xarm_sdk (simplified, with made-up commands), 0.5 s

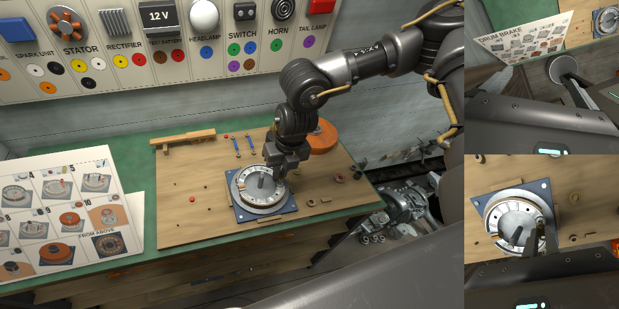R 433 -269 94, 0 0 -100, -9 -100 0, 14. L 372 342 496, 16 -15 -97, -55 -84 4, 110. Base. Head -18 50. Camera 123 -24 626, 61 -20 -77, -31 -95 0
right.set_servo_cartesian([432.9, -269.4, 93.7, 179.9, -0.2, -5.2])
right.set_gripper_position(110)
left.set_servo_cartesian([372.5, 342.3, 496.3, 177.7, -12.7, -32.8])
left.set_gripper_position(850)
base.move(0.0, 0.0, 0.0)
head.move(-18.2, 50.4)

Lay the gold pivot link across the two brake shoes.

right.set_servo_cartesian([432.1, -269.8, 81.7, 179.9, -0.2, -5.7])
right.set_gripper_position(3)
left.set_servo_cartesian([372.4, 342.2, 496.3, 177.7, -12.7, -32.8])
